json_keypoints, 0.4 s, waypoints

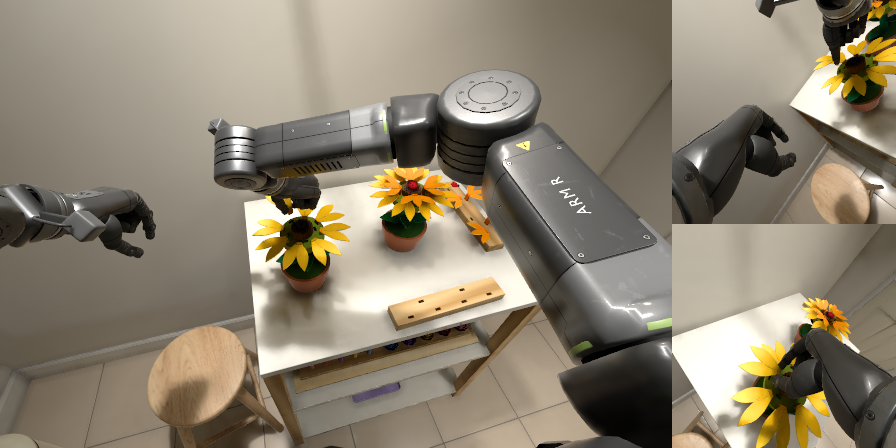R 552 -47 1018, 19 11 -98, 45 -89 -2, 2, tips 15 33 124, 16 58 126, 7 44 72, -10 41 64, -21 39 58. L 476 204 1065, 9 -5 -99, -90 43 -10, 10, tips 15 -29 125, 15 -64 126, 7 -44 74, -10 -40 66, -22 -39 59. Base. Head -14 46. Camera 74 -18 1455, 67 -17 -72, -25 -97 0
{"right": {"points": [529.4, -60.3, 1134.8, 547.0, -36.7, 1018.0, 557.0, -56.8, 1017.6], "thumb": [15.4, 33.3, 124.5], "index": [16.2, 57.8, 125.6], "middle": [6.5, 43.7, 71.9], "ring": [-9.6, 40.6, 63.9], "little": [-21.1, 38.9, 57.7]}, "left": {"points": [464.9, 210.6, 1184.0, 462.4, 210.6, 1063.2, 488.9, 197.9, 1066.2], "thumb": [15.4, -29.2, 124.7], "index": [15.3, -64.1, 125.7], "middle": [6.6, -43.5, 74.3], "ring": [-10.0, -40.0, 65.7], "little": [-21.6, -38.9, 59.4]}, "base": [0.0, 0.0, 0.000], "head": [-0.250, 0.799]}

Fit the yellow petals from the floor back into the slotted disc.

{"right": {"points": [529.6, -62.3, 1120.5, 547.5, -37.7, 1003.9, 556.3, -55.8, 1003.2], "thumb": [15.7, 34.8, 123.6], "index": [16.4, 56.0, 125.1], "middle": [6.5, 43.7, 71.7], "ring": [-9.7, 40.7, 63.8], "little": [-20.6, 38.9, 58.5]}, "left": {"points": [464.8, 210.6, 1184.0, 462.5, 210.6, 1063.1, 488.8, 198.0, 1066.2], "thumb": [15.6, -29.7, 124.7], "index": [15.0, -64.8, 125.8], "middle": [6.6, -43.5, 74.4], "ring": [-10.0, -39.9, 65.7], "little": [-21.4, -38.9, 59.3]}, "base": [0.1, 0.0, 0.000]}
